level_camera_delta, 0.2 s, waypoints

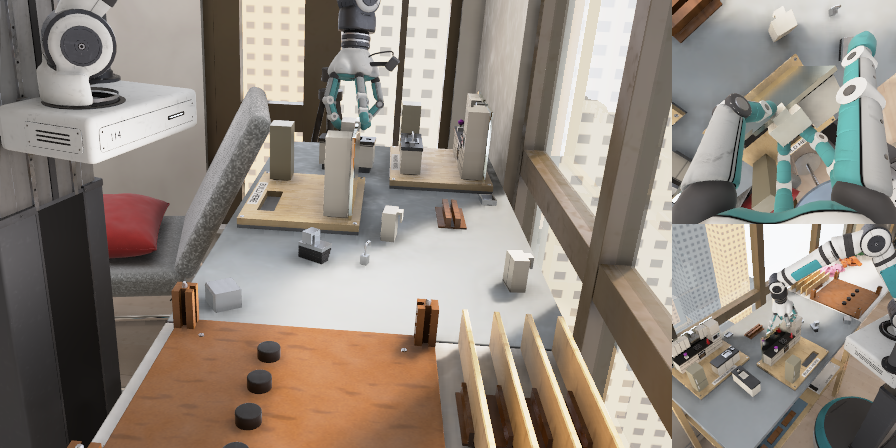R 41 325 1382, -4 96 -27, -100 -1 9, 39, tips 0 -28 147, 100 -33 140, 16 22 147, -16 22 147, -100 -33 140. Base. Camera 518, 1 37 93, 100 -4 0

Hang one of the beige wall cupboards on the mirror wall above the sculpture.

R500506500500500500485t500506498i503499498m499495498r501495498l499500500 B500500500
